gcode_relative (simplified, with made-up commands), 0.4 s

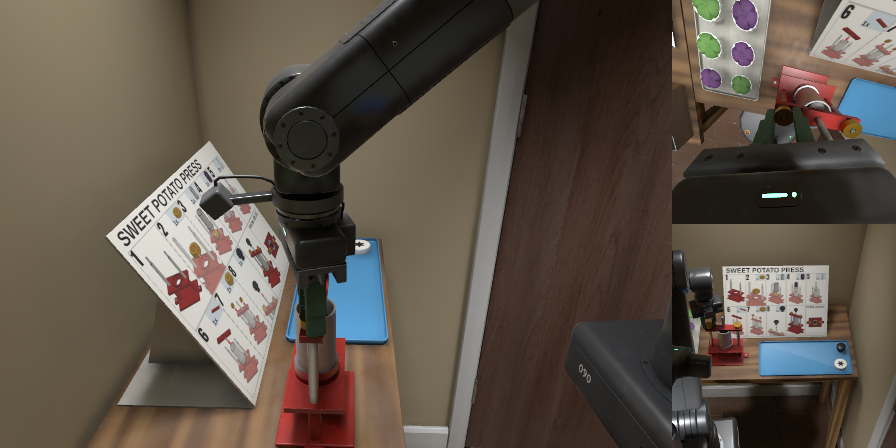R 519 -53 193, 0 0 -100, 22 -97 0, 25. Base. Camera 512 359 498, -4 -90 -43, -100 5 0

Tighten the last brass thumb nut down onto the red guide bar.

G91 G1 X0.5 Y-0.1 Z-0.2 A0.0 B0.0 C-0.1 S40.2
